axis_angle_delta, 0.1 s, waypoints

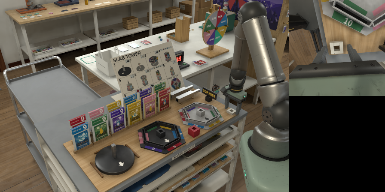R 130 -374 890, 0 0 -100, 71 -70 0, 60. Base. Camera 389 890 1741, 14 -84 -53, -99 -15 -2

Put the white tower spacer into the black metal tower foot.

position: 0.0 0.0 -0.6; rotation: -0.92 0.03 -0.38 0.5
base: 0.0 0.0 0.0
